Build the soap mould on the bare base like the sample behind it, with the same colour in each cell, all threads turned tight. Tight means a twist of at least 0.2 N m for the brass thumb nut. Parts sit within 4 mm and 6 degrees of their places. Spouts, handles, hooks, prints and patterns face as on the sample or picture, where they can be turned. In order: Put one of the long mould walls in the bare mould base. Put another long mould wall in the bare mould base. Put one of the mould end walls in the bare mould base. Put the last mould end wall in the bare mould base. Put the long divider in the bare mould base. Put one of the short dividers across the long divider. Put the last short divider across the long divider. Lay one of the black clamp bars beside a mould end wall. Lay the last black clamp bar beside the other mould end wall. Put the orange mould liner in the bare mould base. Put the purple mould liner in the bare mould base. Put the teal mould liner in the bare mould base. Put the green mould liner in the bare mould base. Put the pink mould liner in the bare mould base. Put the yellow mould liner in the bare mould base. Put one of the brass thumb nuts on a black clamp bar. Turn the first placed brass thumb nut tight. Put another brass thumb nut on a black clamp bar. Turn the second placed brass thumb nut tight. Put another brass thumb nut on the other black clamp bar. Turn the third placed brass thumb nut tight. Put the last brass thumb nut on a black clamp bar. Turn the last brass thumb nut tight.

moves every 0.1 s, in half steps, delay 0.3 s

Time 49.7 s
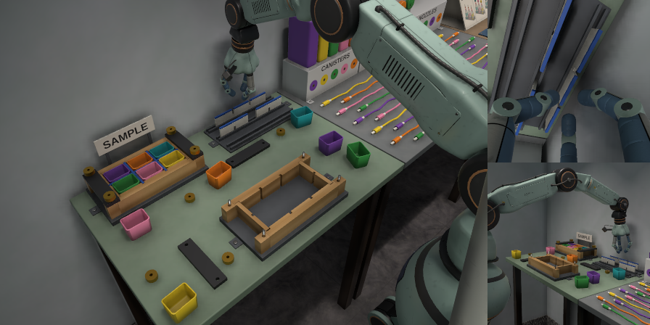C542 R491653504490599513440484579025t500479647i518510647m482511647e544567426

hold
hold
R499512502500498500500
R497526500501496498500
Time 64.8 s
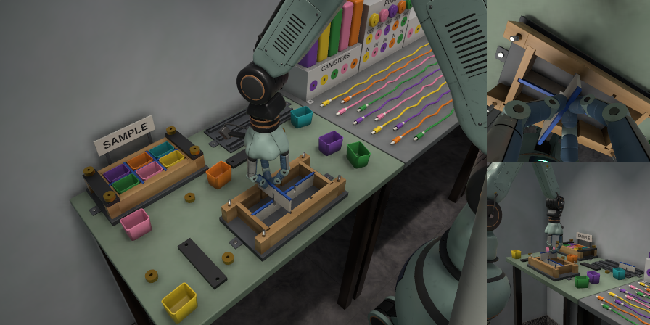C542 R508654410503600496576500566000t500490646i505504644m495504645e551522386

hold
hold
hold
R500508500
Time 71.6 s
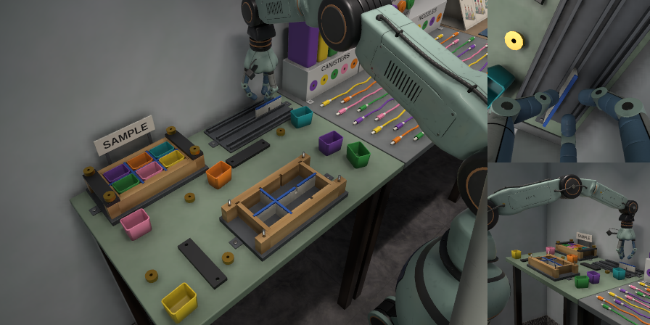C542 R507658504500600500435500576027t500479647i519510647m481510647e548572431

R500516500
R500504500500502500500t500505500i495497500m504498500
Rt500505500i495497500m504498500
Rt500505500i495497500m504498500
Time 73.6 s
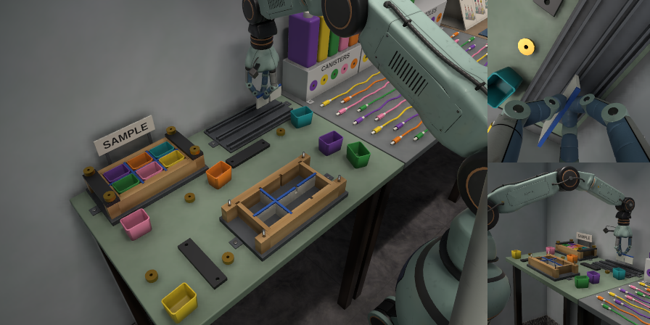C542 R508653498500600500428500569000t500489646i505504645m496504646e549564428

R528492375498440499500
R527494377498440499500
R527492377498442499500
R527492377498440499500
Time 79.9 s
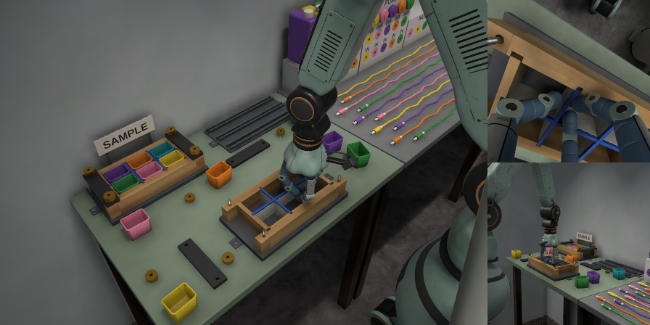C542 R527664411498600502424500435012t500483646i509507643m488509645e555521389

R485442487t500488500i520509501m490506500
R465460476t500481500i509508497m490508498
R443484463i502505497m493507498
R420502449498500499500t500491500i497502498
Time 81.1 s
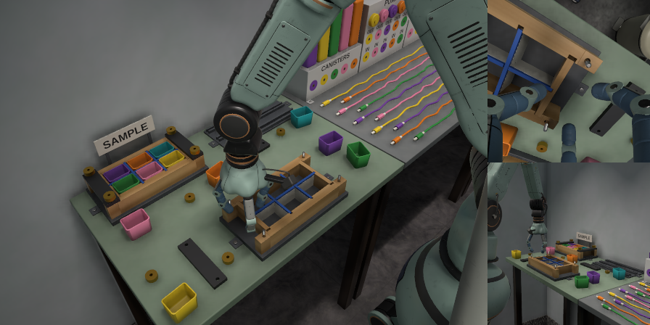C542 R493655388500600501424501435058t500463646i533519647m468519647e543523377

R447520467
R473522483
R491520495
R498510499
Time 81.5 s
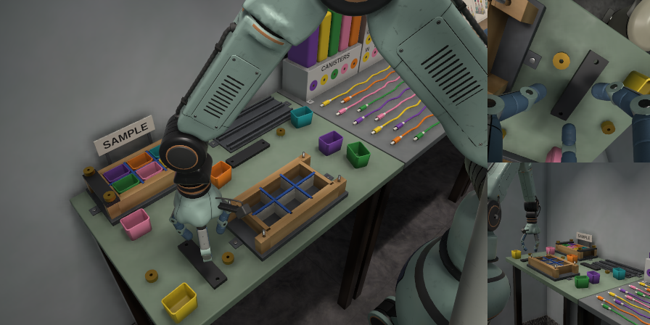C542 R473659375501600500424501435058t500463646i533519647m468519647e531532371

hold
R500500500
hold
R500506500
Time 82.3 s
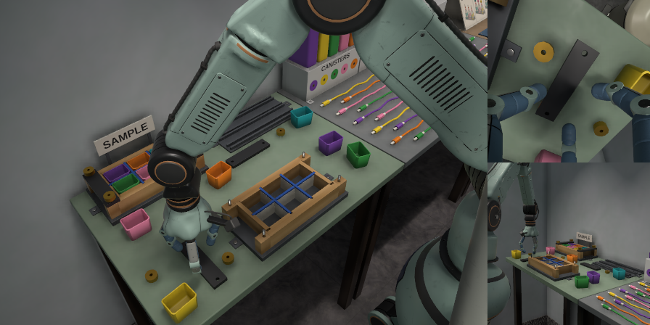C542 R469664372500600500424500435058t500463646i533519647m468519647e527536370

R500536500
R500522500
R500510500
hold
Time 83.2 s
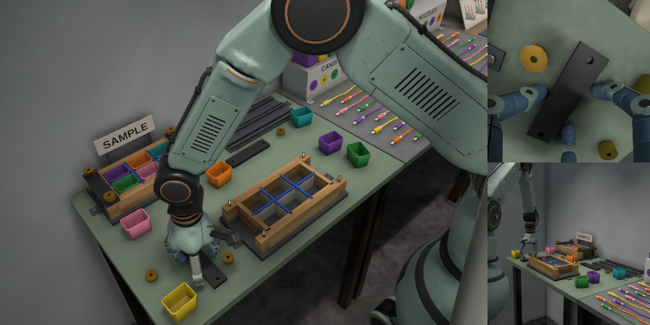C542 R469674372500600500424500435058t500463646i533519647m468518646e521542371

Rt500504500i496498500m504498500
Rt500499500i496498500m504497500
Rt500499500i496497500m499500500
Ri496497500m499500500
Ri496497500
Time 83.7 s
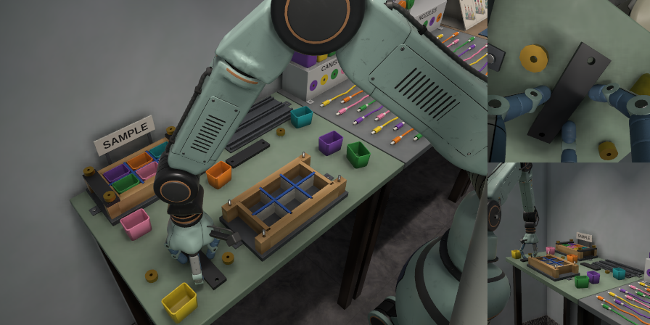C542 R469674372500600500424500435048t500469647i528517647m473516647e521542371

Ri496497500
Ri495497500
Rt500504499i496497499m504497499
Rt500508498i492495497m509495497
Rt500512496i489493494m513492495
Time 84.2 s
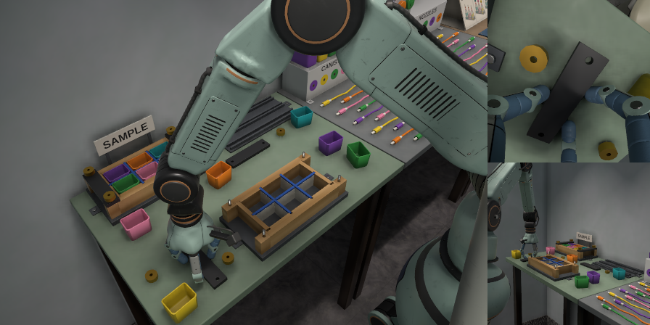C542 R469674372500600500424500435046t500467647i525515647m473516647e521542371

Ri490493495m510493496
Rt500512497i492492497m506493498
Rt500511497i495491498m503494499
hold
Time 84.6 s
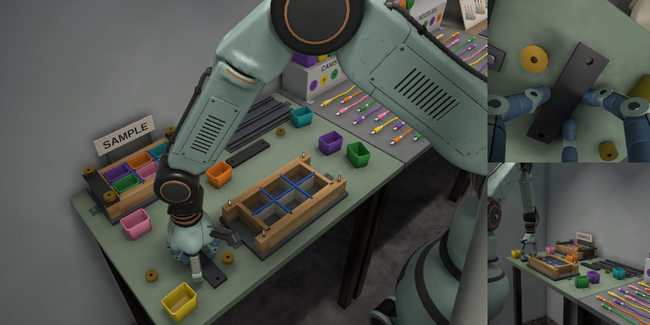C542 R469674372501600500424500435037t500469646i520514645m480514645e521542371

hold
R500490500i496490497m503492498
R500476500
R503454503
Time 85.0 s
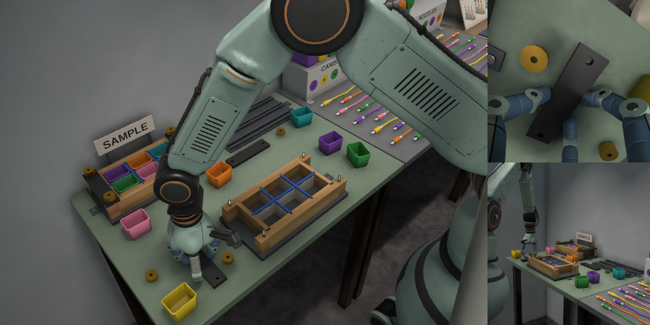C542 R469674372501600500424501435037t500469646i519514645m480514645e521542371

R509436508
R523428519i492494496m507495497
R542436535
R562452551
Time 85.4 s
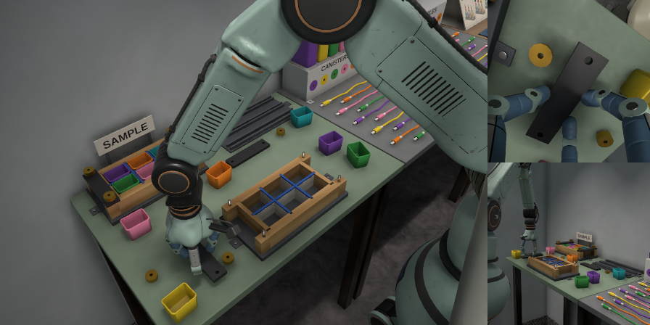C542 R470667373500600500424500435037t500468647i520513645m480513645e524538371

R580470564
R591484573
R598488579i495492497m504493497
R600490580
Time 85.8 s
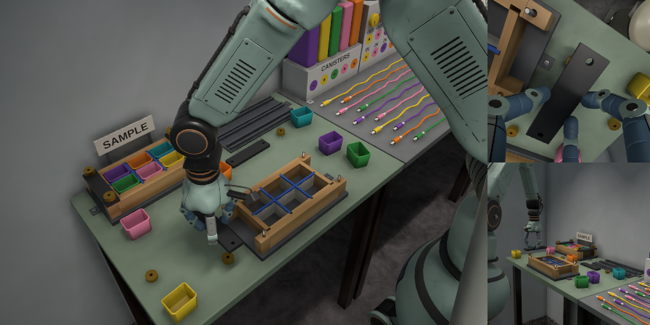C542 R481654381500600500424500435035t500468647i518514645m482514645e536528373

R600492580
R597492581
R595492579
R598492579
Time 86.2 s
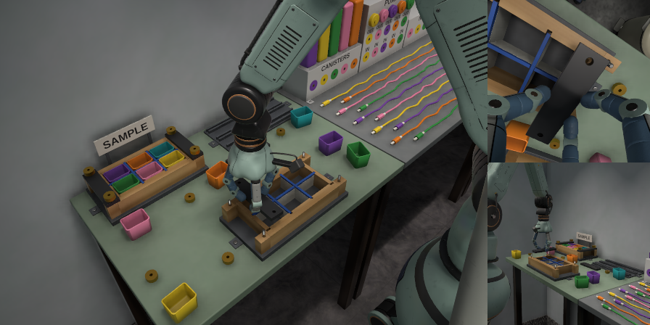C542 R502652399500600499424499435035t500468647i518514645m482513644e549520379

R597492578
R585492570
R569494558i496491497m503493498
R549506541
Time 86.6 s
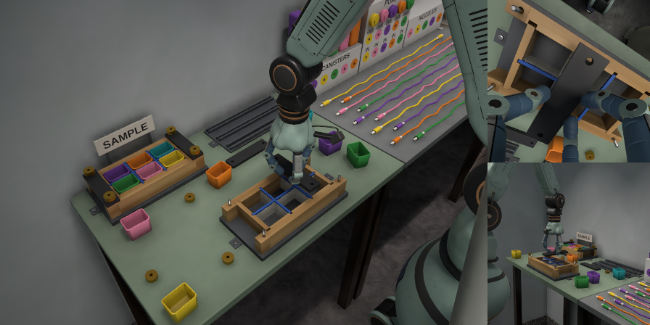C542 R523650416499600499424499435035t500468647i518514645m482513644e561517384

R534516528
R515522513
R505522504
R500514500
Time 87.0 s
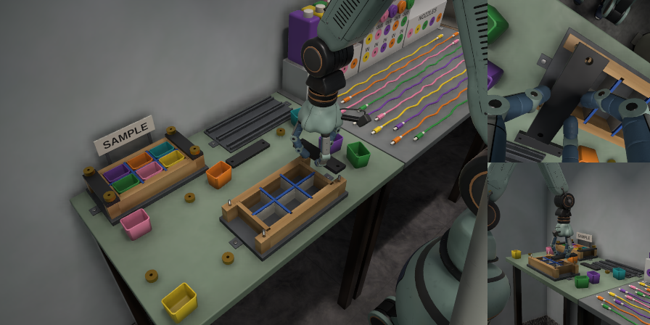C542 R537650427500600499424499435035t500468647i518513645m482513644e567516387

R500504500
hold
hold
R500506500504500495500
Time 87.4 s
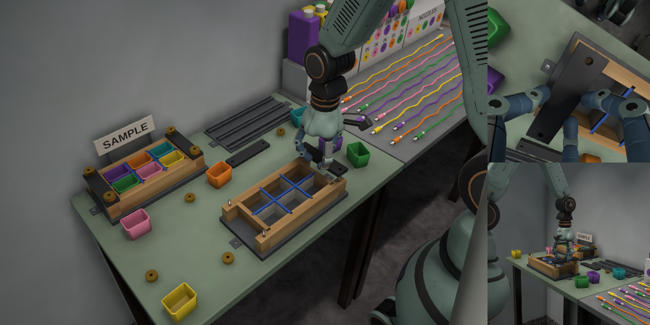C542 R538654428500600500424500435035t500468647i518513645m482513644e565518391

R501510498506500492500
R500510497507500495500
R500510497
R500510500i496491497m502492498
R499508502
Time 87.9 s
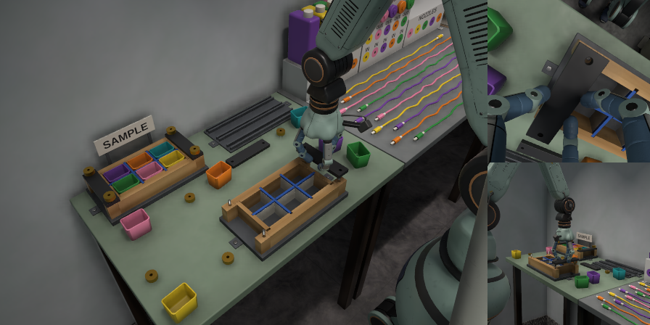C542 R539655428503600502424504435035t500468647i518513645m482513644e564518391

R500504500
R500502500
hold
hold
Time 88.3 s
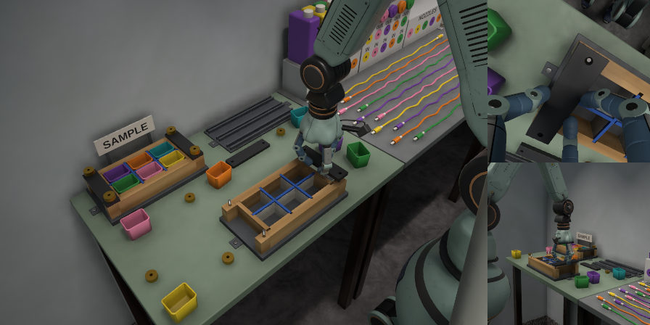C542 R538657428504600504424505435035t500468647i518513645m482513644e563519392

R500508500
R500516500500500497500
R500516500i497491497m501493498
R500512500
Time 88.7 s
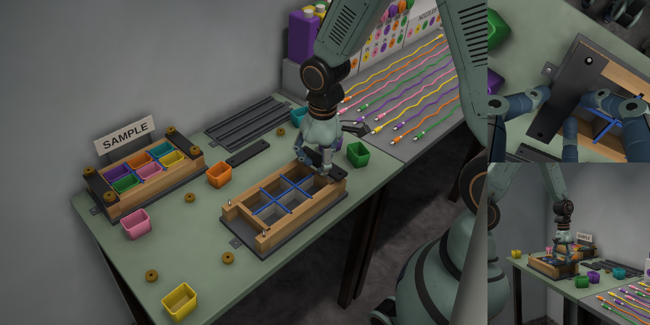C542 R538658428504600504424505435035t500468647i518513645m482513644e563519392

R500508500
hold
hold
R500502500500498500500t500506498i499496499m501497499
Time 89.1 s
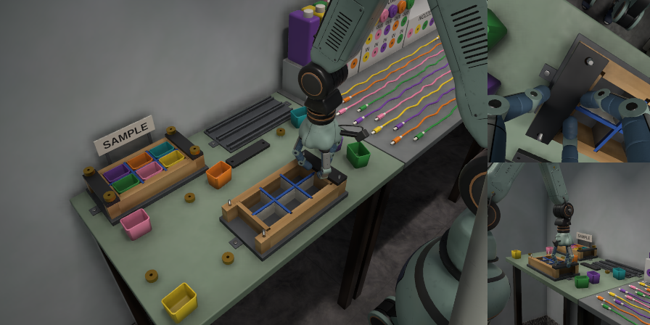C542 R538661428505600504424506435035t500468647i518513644m481513644e561521394

Rt500501500i499500500m500500501
Rt500498500i502501500m498501500
Rt500496500i504502500m496502500
hold
Rt500499500
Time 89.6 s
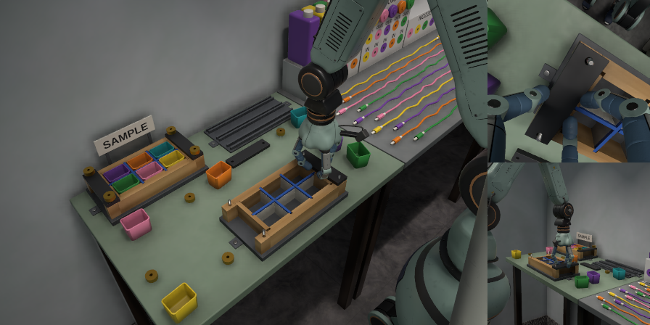C542 R538661428505600504425506434036t500467647i518513644m481513644e560521394

R500500500t500502500
R500490500i503500501m498501501
R500476500m498501501
R497460503500504500500i504502501m497501501
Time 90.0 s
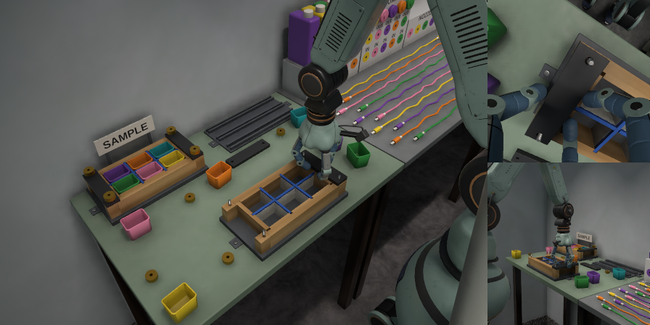C542 R538661428505600504425506434042t500463647i520515644m479514644e560521394

R492448506500508500500t500498500i507504502m493503502
R479458516499522502500i508503502m493503502
R463478529499538502500i506502501m494502501
R446500543499554502500
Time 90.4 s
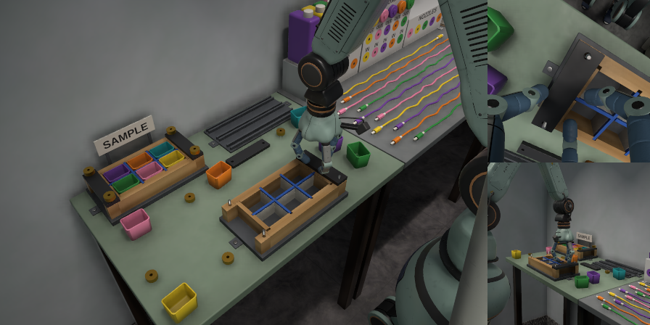C542 R538654428505600504424506436045t500465647i524516645m476516645e563519391

R432512553500570503500i502501500m498501500
R425518560500578503500
R423520561500578503500m499500500
R422520563501582506500
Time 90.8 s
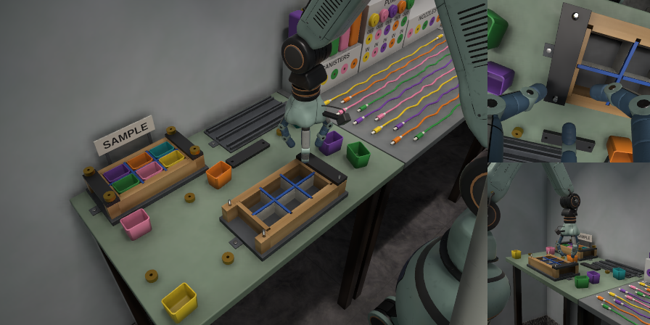C542 R528651436505600501407505465056t500463647i531518646m469518646e562520392

R422520563502582504500
R423518561502580504500
R427520556502576504500
R440520547503562503500
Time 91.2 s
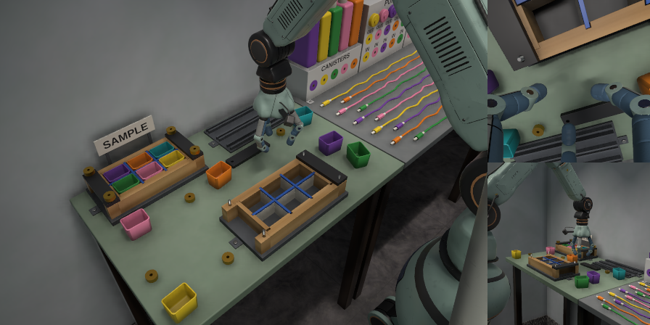C542 R511655449503600499403503525057t500463647i532519646m468518646e552530402

R458520535503546503500
R475522521503528503500
R488522508502512501500
R496514502
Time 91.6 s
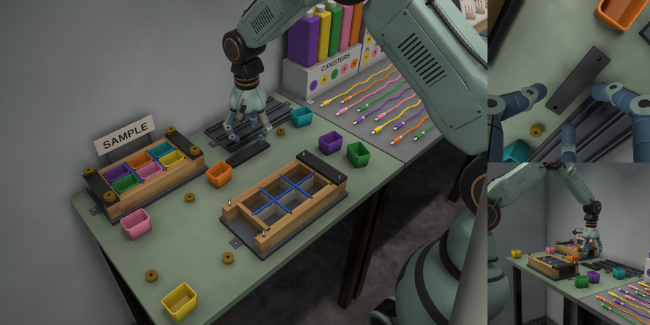C542 R497659460502600499428502569057t500463647i532519646m468518646e544543409

hold
hold
hold
R500512500
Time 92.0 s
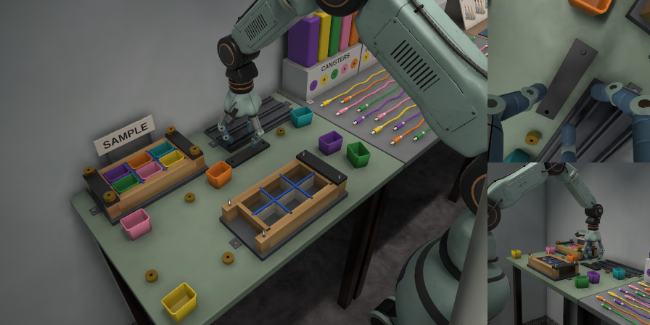C542 R494663462501600500435501576057t500463647i532519646m468518646e541548412

R500526500
R500538500
R500542500
R501538498
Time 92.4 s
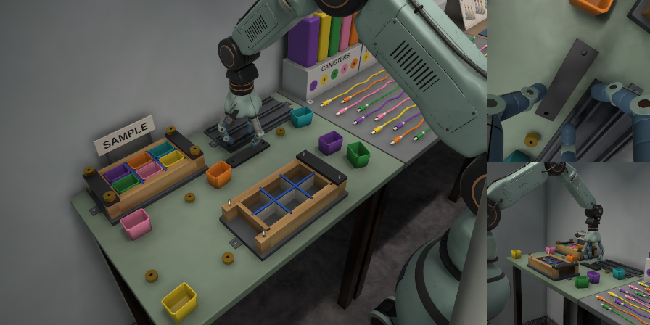C542 R494664462501600500435501576057t500463647i532519646m468518646e541548412

R500528500
R500514500
hold
hold
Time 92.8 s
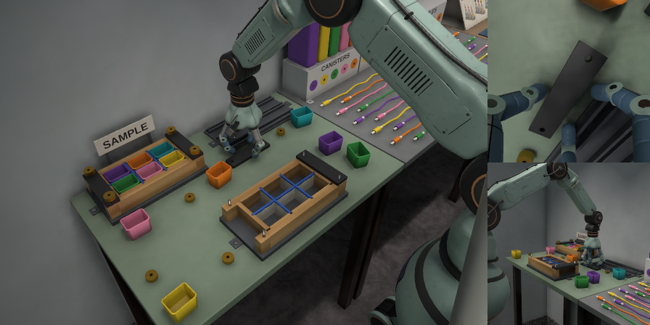C542 R494673462501600500435501576057t500463647i532519646m468518646e539553414

Rt500506499i497498500m504498500
hold
Rt500505500i497498500m504498500
Rt500504500i497498500m504498500
Rt500499500i497498500m501499500
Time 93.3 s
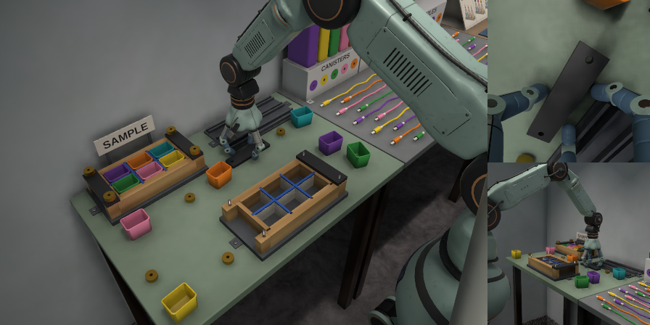C542 R494674462501600500435501576055t500465647i531519646m469518646e538554414

Ri496498500m499500500
Ri496497500
Ri496497500
Ri500499500m501500500
Rt500504499i496497499m506497499
Rt500509498i492495497m510494497
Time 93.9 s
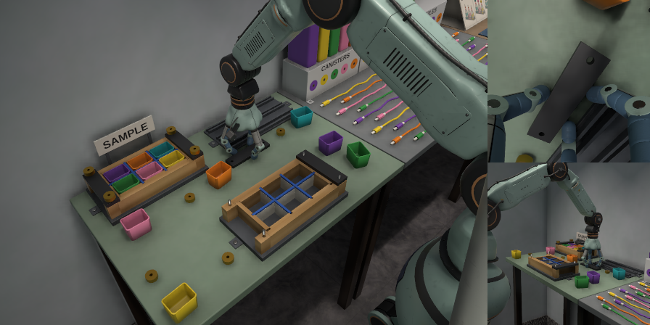C542 R494674462501600500435501576048t500467647i526516646m472516647e538554414

Rt500511497i489493495m512493495
Rm508494497
Rt500512497i492492497m507493498
Ri494492498m504493499
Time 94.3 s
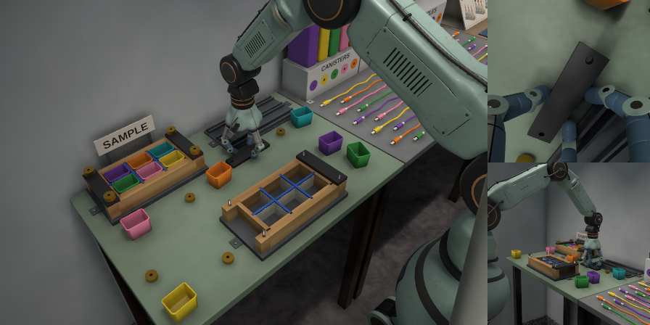C542 R494674462501600500435501576043t500468646i524515646m476515646e538554414

Rt500511497i495492498m504493498
hold
hold
R500492500i496491497m504492497
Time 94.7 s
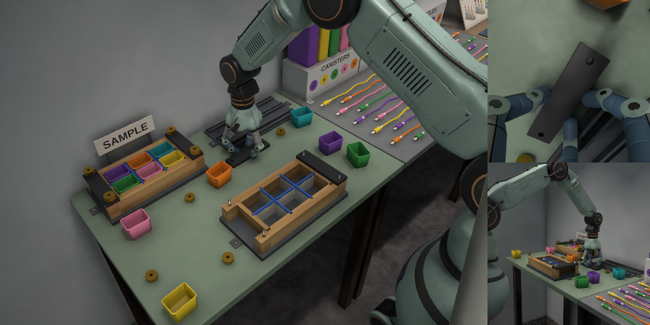C542 R494674462501600500435501576037t500469647i520514645m479514645e538554414

R500480500
R500460497502502501500t500511496i496490497m503492498
R501448493500506500500
R501448477500514500500
R500456459500526500500
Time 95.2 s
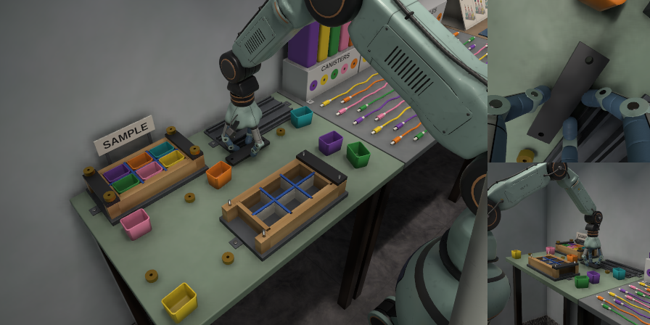C542 R494671462501600500435500576037t500468647i520513645m480514645e539553414

R502468434500542500500i497491497m502492498
R504478417499554502500
R503482409499560502500
R503482406498562499500t500513496i498491498m501493499
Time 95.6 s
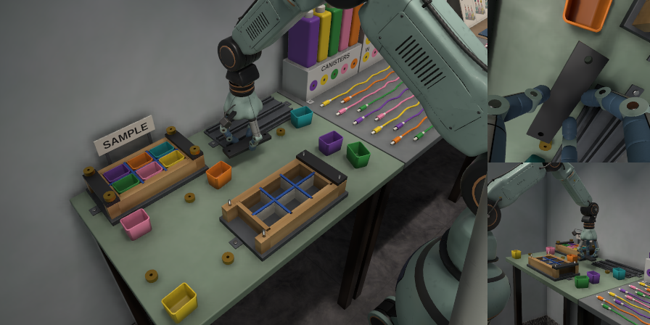C542 R495660455500600501448500585038t500468647i520513645m479513645e542544409

R504482402498564499500
R504482404500564500500
R504482404499564502500
R502482403497564500500
